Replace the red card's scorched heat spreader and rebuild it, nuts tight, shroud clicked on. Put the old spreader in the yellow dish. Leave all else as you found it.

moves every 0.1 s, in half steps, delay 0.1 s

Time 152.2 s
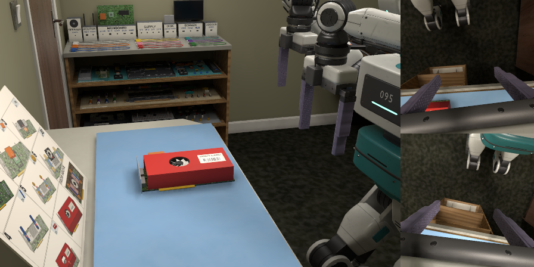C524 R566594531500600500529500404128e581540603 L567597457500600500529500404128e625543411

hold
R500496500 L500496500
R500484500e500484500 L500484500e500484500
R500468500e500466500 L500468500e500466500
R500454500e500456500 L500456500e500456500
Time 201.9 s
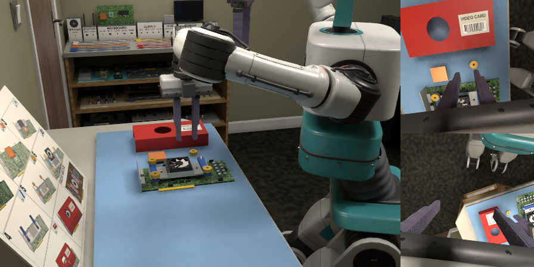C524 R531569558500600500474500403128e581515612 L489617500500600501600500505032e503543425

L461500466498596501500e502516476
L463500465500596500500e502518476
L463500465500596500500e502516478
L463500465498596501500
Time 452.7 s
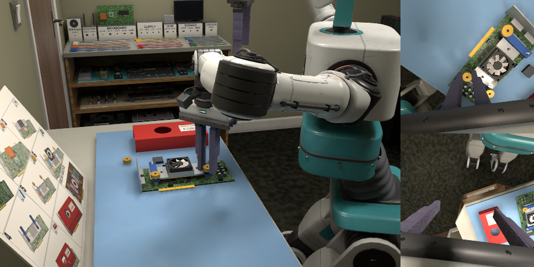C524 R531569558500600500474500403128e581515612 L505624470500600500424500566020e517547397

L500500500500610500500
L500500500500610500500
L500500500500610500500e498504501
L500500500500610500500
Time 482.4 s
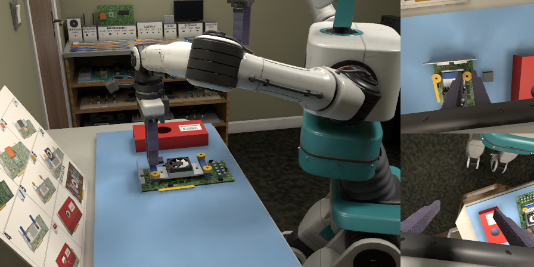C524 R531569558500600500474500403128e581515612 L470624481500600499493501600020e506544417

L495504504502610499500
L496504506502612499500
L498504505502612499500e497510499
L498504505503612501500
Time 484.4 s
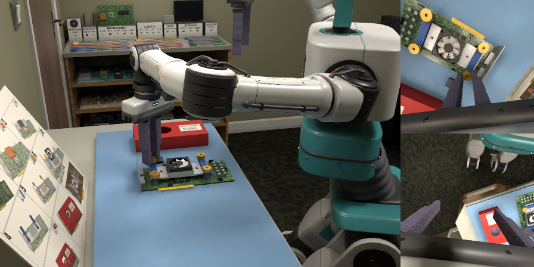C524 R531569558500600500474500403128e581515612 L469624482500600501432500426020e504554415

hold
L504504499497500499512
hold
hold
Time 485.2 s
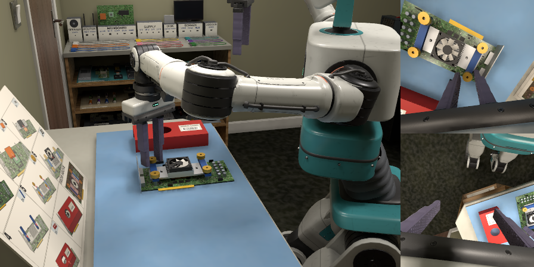C524 R531569558500600500474500403128e581515612 L470624481500600500431500427032e504554415

L500500500500452500500
L500498500500412500500e502492499
L500500500500394500500
L500500500500390500500e503486501
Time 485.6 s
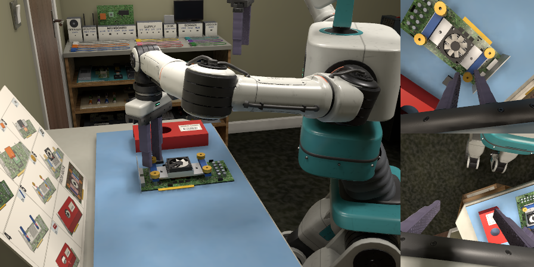C524 R531569558500600500474500403128e581515612 L470624481500600500470500404032e504553415

L500498500500390500500
L500498500500390500500
L500500500500388500500
L500500500500388500500
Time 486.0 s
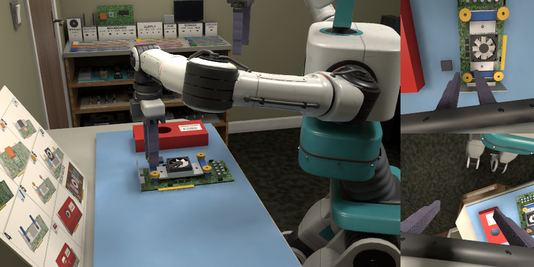C524 R531569558500600500474500403128e581515612 L470624481500600500552500415032e505551415

L500500500500390500500e503488501
L500500500501390502500
L500500500501390502500
L500498500502390499500
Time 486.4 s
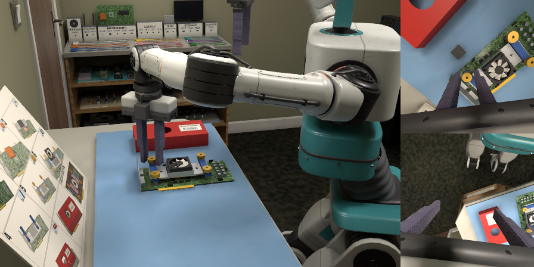C524 R531569558500600500474500403128e581515612 L470624481500600500598500482032e505549416

L500498500502390499500e503488501
L500500500500390500500
L500500500500390500500
L500500500500390500500e502486506
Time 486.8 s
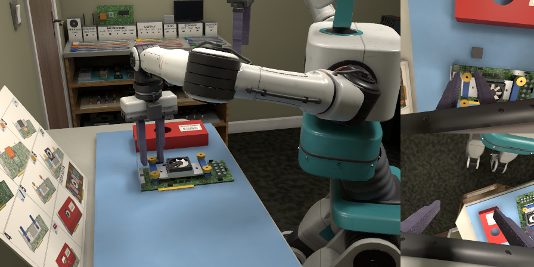C524 R531569558500600500474500403128e581515612 L470624481500600500579500562032e505547416

L500500500500390500500
L500500500500390500500
L500500500500390500500
L500500500500388500500e503482507
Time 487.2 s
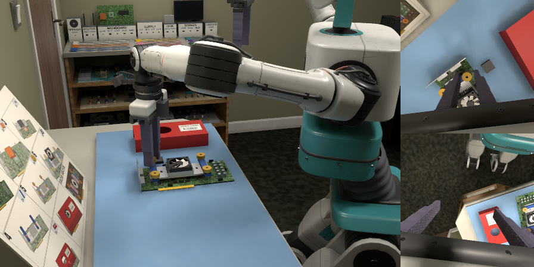C524 R531569558500600500474500403128e581515612 L470624481500600500506500600032e506544417

L500498500500388500500
L500498500500390500500
L500500500500390500500
L500500500500390500500e504482509
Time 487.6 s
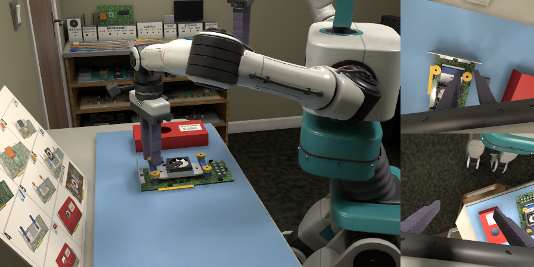C524 R531569558500600500474500403128e581515612 L470624481500600500429500570032e507541418

L500500500500390500500
L500498500500398500480
L500500500500436500500
hold
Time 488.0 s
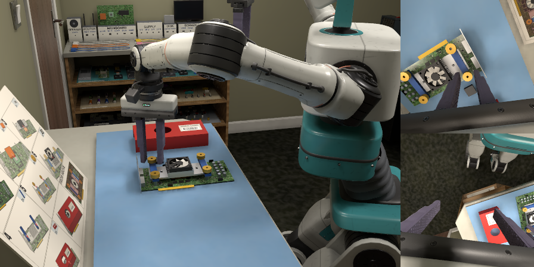C524 R531569558500600500474500403128e581515612 L470624481500600500400500501032e508537419

hold
L502500499499500498500
hold
hold
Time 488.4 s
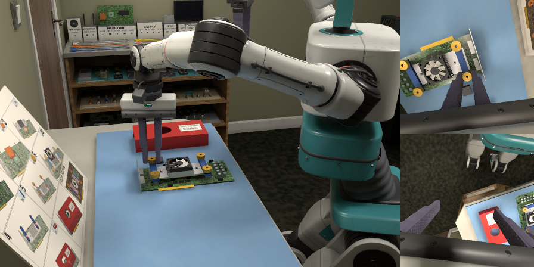C524 R531569558500600500474500403128e581515612 L469624481500600500400500497020e507537419

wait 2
L502500499500548500500
L502500499500594500500
L500500500499610498500e496514495
L500500500499612498500
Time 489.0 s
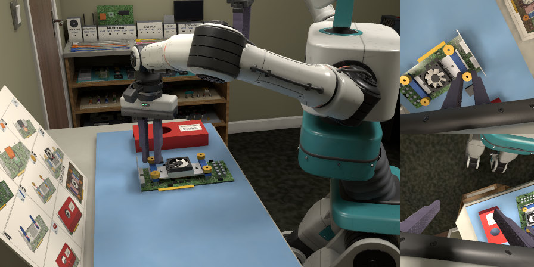C524 R531569558500600500474500403128e581515612 L470624481500600500409500541020e507540418

L500500500500610500500
L500500500500610500500
L500500500500610500500e497510497
L500500500500610500500
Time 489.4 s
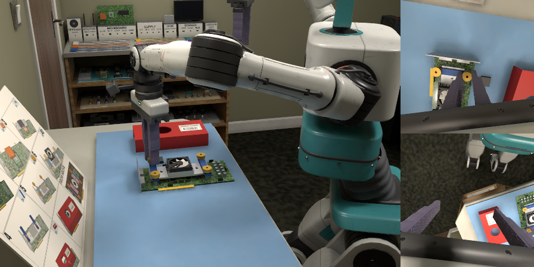C524 R531569558500600500474500403128e581515612 L470624481500600500470500596020e506543417

L500500500500610500500
L500500500500610500500
L500500500500612500500
L501500502500612500500e499508498
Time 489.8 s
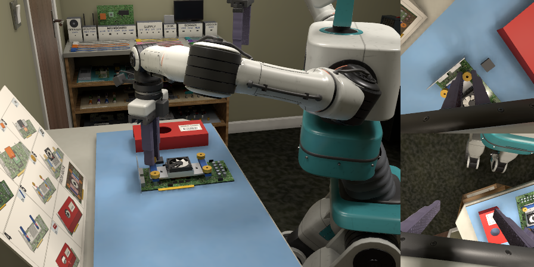C524 R531569558500600500474500403128e581515612 L470624481500600500552500586020e505547416

L501500502500610500500
L501500502500610500500
L501500502500610500500
L501500502500610500500e499506498
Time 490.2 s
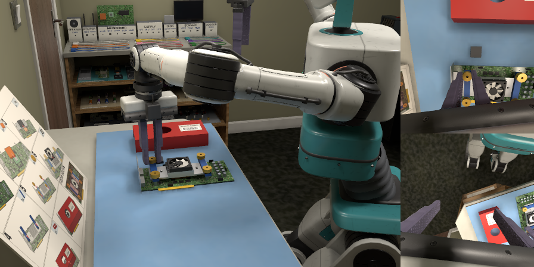C524 R531569558500600500474500403128e581515612 L470624481500600500598500518020e505549415

L501500502500610500500
L501500502500612500500
L501500502500612500500
L501500502500610500500e499506498
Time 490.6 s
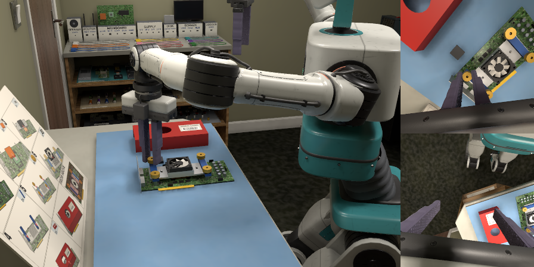C524 R531569558500600500474500403128e581515612 L469624481500600500579500438020e505551415

L503500501500610500500
L503500501500610500500
L503500501500612500500
L503500501500612500500e498506501
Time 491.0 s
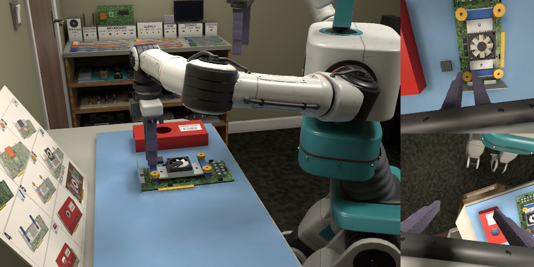C524 R531569558500600500474500403128e581515612 L469624481500600500506500400020e504553415

L502500499500610500500
L502500499500602500512
L502500499500564500500
L502500499500522500500
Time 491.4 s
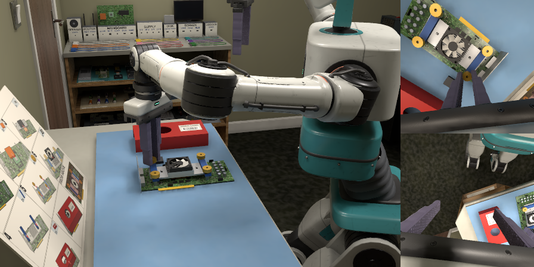C524 R531569558500600500474500403128e581515612 L469624481500600500434500424020e504554415

hold
hold
hold
hold
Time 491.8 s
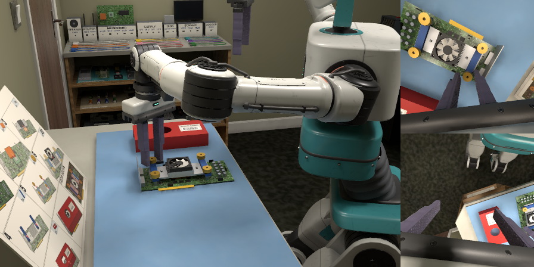C524 R531569558500600500474500403128e581515612 L470624481500600500431500427032e504554415

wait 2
L500500500500452500500e501492502
L500500500500406500500
L500500500500392500500
L500500500500390500500e501492502
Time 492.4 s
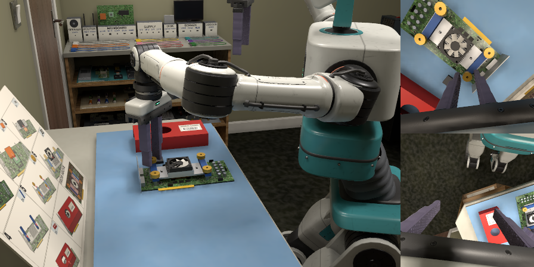C524 R531569558500600500474500403128e581515612 L470624481500600500471500404032e504553415

L498500501500390500500
L500500500500390500500
L502500499500390500500e503488501
L500500500502390499500
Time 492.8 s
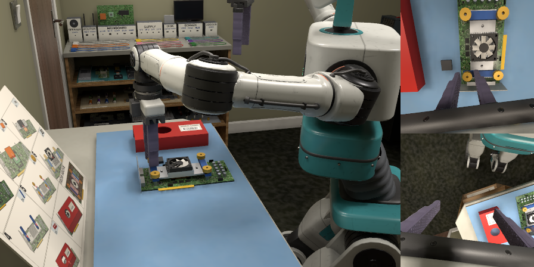C524 R531569558500600500474500403128e581515612 L470624481500600500552500415032e505551415

L498500501502388499500
L500500500500388500500e503488501
L501500502500390500500
L501500502500390500500
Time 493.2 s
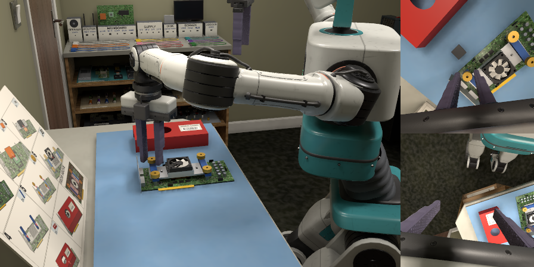C524 R531569558500600500474500403128e581515612 L470624481500600500598500483032e505549416

L499500498500390500500
L499500498500390500500e503488501
L500500500500390500500
L500500500500390500500
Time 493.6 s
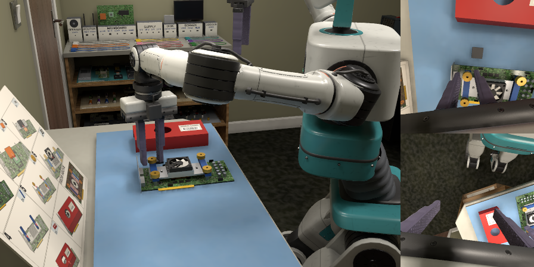C524 R531569558500600500474500403128e581515612 L470624481500600500578500562032e505547416

L500500500500390500500e503484503
L500500500500390500500
L501498502500390500500
L500500500500390500500
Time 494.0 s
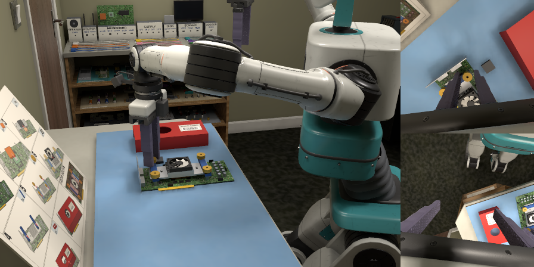C524 R531569558500600500474500403128e581515612 L470624481500600500506500600032e506544417

L500500500500390500500e504484505
L502500499500390500500
L500500500500388500500
L500500500500388500500
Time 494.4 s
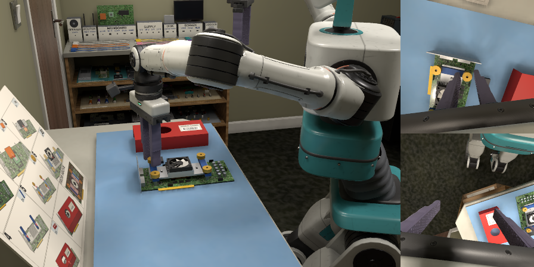C524 R531569558500600500474500403128e581515612 L470624481500600500429500571032e507541418

L500500500500390500500e504480511
L500500500500398500480
L500500500500436500500
hold
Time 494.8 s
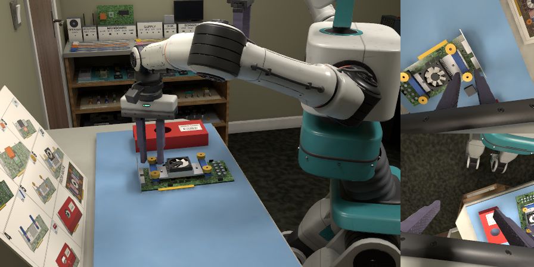C524 R531569558500600500474500403128e581515612 L470624481500600500400500500030e508538419

L500500500499498498500
hold
hold
hold
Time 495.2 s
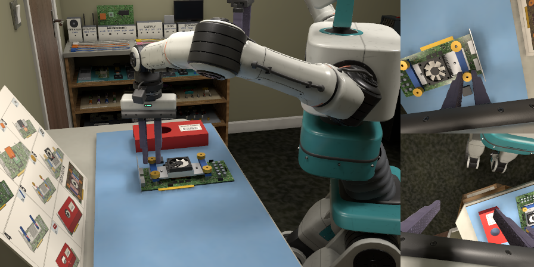C524 R531569558500600500474500403128e581515612 L470624481500600500400500497020e507538419

hold
L500500500500546500500
L500500500500594500500
L500500500500610500500
L500500500500610500500
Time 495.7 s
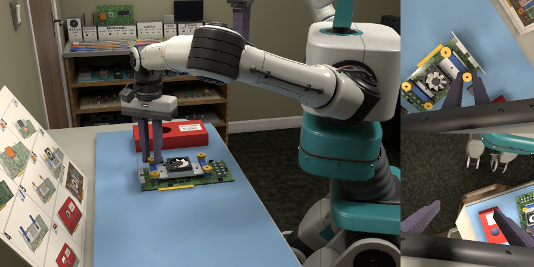C524 R531569558500600500474500403128e581515612 L470624481500600500414500551020e507541418

L500500500500610500500e497510497
L500500500500610500500
L500500500500610500500
L500500500500610500500
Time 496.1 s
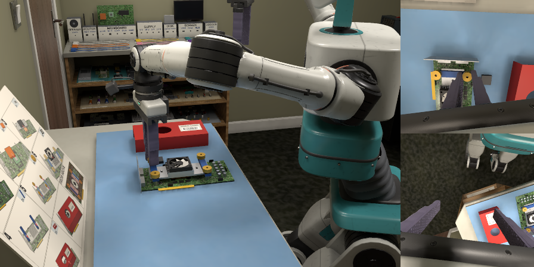C524 R531569558500600500474500403128e581515612 L470624481500600500480500598020e506544417

L500500500500612500500
L500500500500612500500e497510499
L500500500500610500500
L500500500500610500500
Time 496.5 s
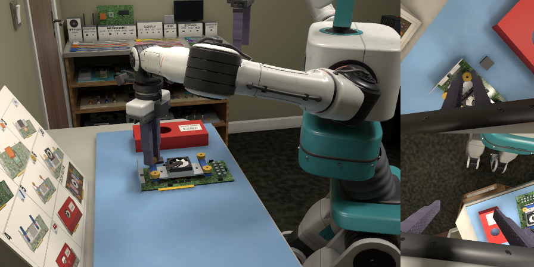C524 R531569558500600500474500403128e581515612 L470624481500600500561500580020e505546416

L500500500500610500500
L500500500500610500500e499506498
L500500500500610500500
L500500500500610500500
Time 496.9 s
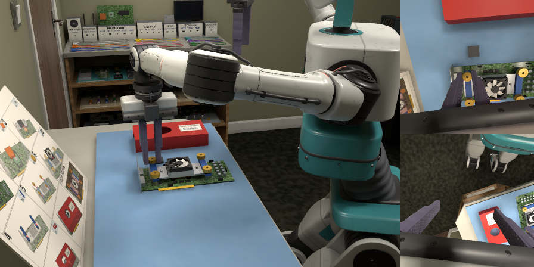C524 R531569558500600500474500403128e581515612 L470624481500600500600500508020e505549416

L500500500500612500500
L500500500500612500500e499506498
L500500500500610500500
L500500500500610500500
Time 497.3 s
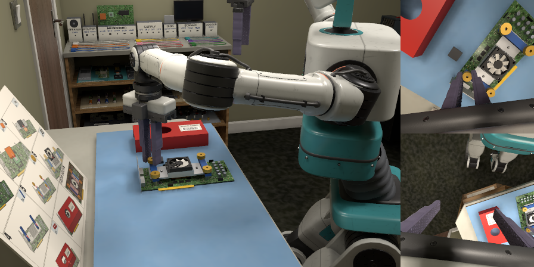C524 R531569558500600500474500403128e581515612 L470624481500600500572500430020e505551415

L500500500500610500500
L500500500500610500500e499506498
L500500500500610500500
L500500500500612500500
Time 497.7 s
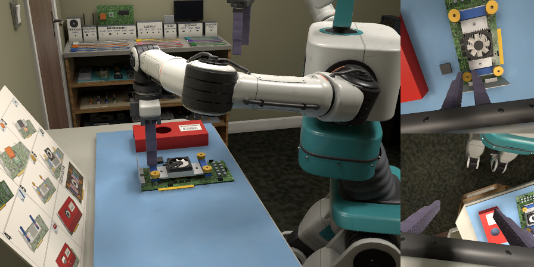C524 R531569558500600500474500403128e581515612 L470624481500600500496500400020e504553415

L500500500500612500500
L500500500500602500512e501502497
L500500500500562500500
L500500500500522500500
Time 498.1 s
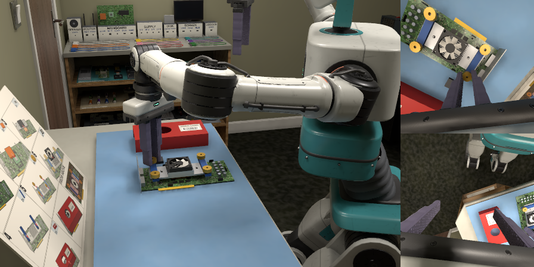C524 R531569558500600500474500403128e581515612 L470624481500600500433500426020e504554415

hold
hold
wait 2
L500500500500452500500
L500500500500404500500
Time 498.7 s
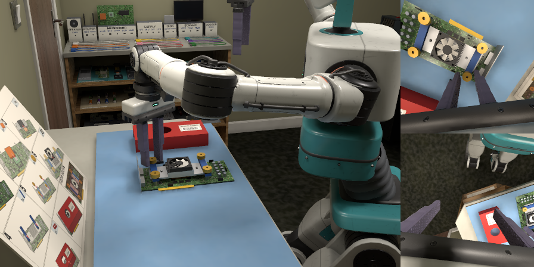C524 R531569558500600500474500403128e581515612 L470624481500600500435500424032e504554415

L500500500500390500500
L500500500500390500500e503486501
L500500500500388500500
L500498500500388500500
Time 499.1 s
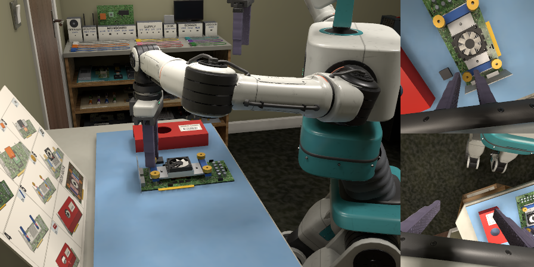C524 R531569558500600500474500403128e581515612 L469624481500600500513500401032e504552415

L500500500502388499500
L500500500500388500500
L500500500500388500500e503486501
L501498502500388500500
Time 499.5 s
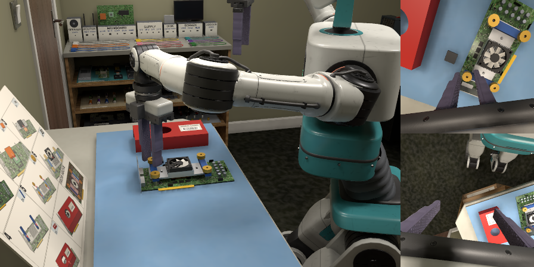C524 R531569558500600500474500403128e581515612 L470624481500600500584500445032e505550415

L502498499500388500500
L500500500500388500500
L500500500500388500500e503488501
L500500500500388500500
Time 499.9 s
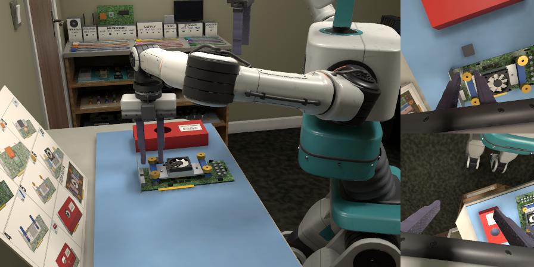C524 R531569558500600500474500403128e581515612 L470624481500600500596500528032e505548416

L500500500500388500500
L500500500500388500500e503486503
L500500500500388500500
L500500500500390500500
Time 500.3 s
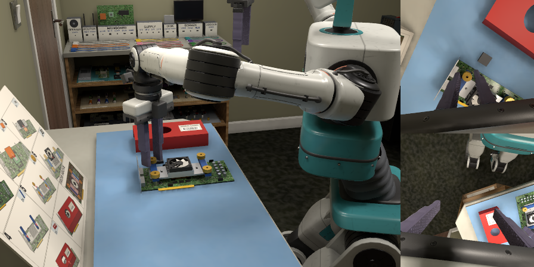C524 R531569558500600500474500403128e581515612 L470624481500600500542500591032e506545416

L500500500498390501500
L500500500498388501500e503484507
L500500500500388500500
L500500500500396500480
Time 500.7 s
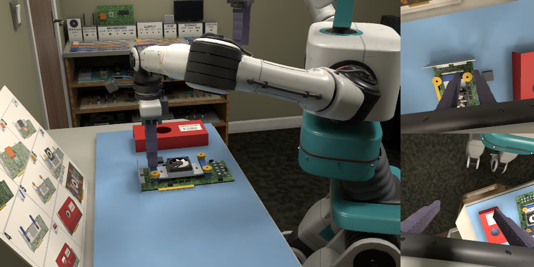C524 R531569558500600500474500403128e581515612 L470624481500600500459500591032e506543417

L500500500500436500500
L500500500500478500500
hold
hold
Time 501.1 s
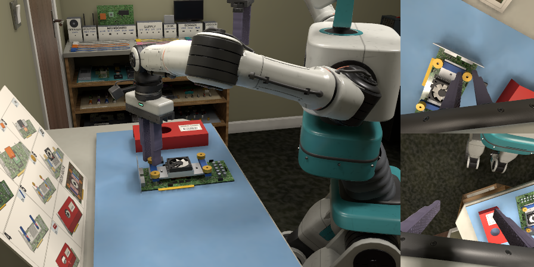C524 R531569558500600500474500403128e581515612 L470624481500600500427500568020e506542418

hold
hold
L500500500500548500500
L500500500500594500500e499506496
L500500500500610500500
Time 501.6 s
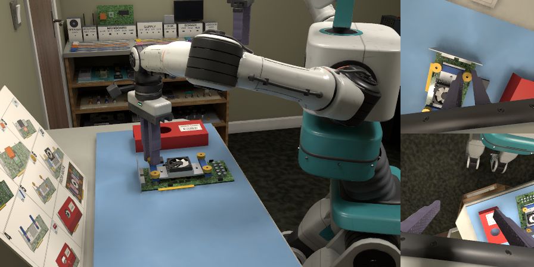C524 R531569558500600500474500403128e581515612 L470624481500600500455500590020e506543417

L500500500500612500500
L500500500500612500500
L500500500500612500500
L500500500500612500500e499506498
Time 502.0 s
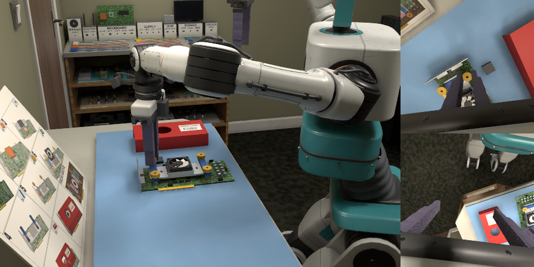C524 R531569558500600500474500403128e581515612 L470624481500600500538500592020e505546416

L500500500500612500500
L500500500500612500500
L500500500500612500500
L500500500500612500500
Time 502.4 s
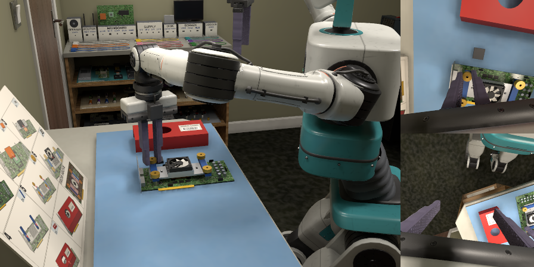C524 R531569558500600500474500403128e581515612 L470624481500600500595500531020e505548416

L500500500500612500500e499506498
L500500500500612500500
L500500500500612500500
L500500500500612500500
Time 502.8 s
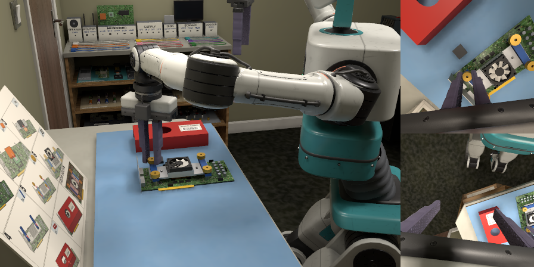C524 R531569558500600500474500403128e581515612 L470624481500600500586500449020e505551415

L500500500500612500500e499506498
L500500500500612500500
L500500500500612500500
L500500500500612500500
